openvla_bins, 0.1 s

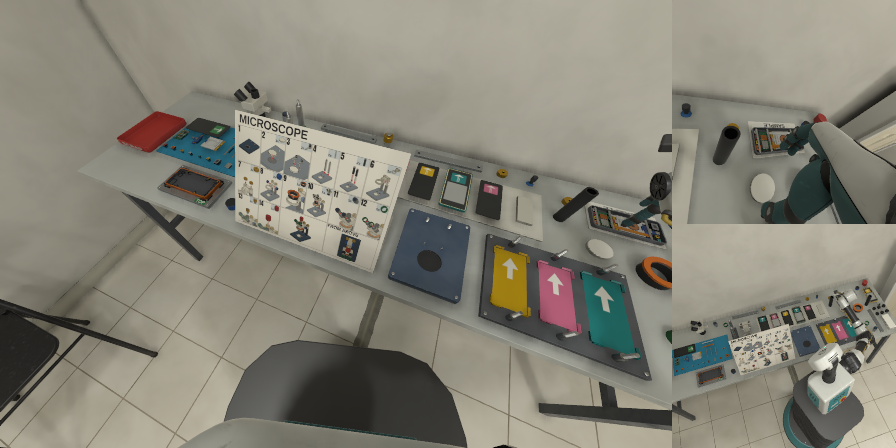R 662 -24 530, -1 48 88, 86 -44 25, 71, tips 15 4 124, 24 90 125, 6 90 125, -10 40 66, -21 39 59. Base. Camera 584, -2 -57 -82

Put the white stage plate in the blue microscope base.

132 138 141 124 132 134 188 128 128 128 128 128 128 128 128 128 128 128 128 128 128 128 128 128 128
